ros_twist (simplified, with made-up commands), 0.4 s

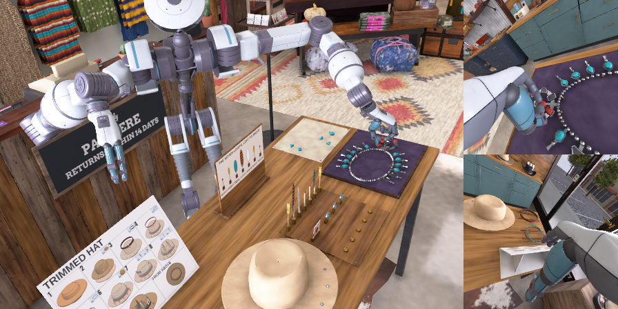R 720 -324 389, 0 0 -100, 100 0 0, 119, tips 21 -14 152, 30 130 154, 6 130 155. L 487 787 40, -1 0 -100, -34 -94 1, 0, tips 24 -44 134, 28 -71 136, 9 -55 84. Base. Camera 1797 -195 1067, -81 17 -56, 27 96 -10

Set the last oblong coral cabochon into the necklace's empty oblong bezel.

right_twist: {linear: {x: 0.000, y: 0.000, z: 0.000}, angular: {x: 0.00, y: 0.00, z: 0.00}}
right_gripper: {position: 0.119}
right_thumb: {thumb_x: 0.000, thumb_y: 0.000, thumb_z: 0.000}
right_index: {index_x: 0.000, index_y: 0.000, index_z: 0.000}
right_middle: {middle_x: 0.000, middle_y: 0.000, middle_z: 0.000}
left_twist: {linear: {x: 0.048, y: 0.029, z: -0.004}, angular: {x: 0.00, y: 0.00, z: 0.06}}
left_gripper: {position: 0.000}
left_thumb: {thumb_x: 0.000, thumb_y: 0.000, thumb_z: 0.000}
left_index: {index_x: 0.000, index_y: 0.000, index_z: 0.000}
left_middle: {middle_x: 0.000, middle_y: 0.000, middle_z: 0.000}
cmd_vel: {linear: {x: 0.000, y: 0.000}, angular: {z: 0.000}}
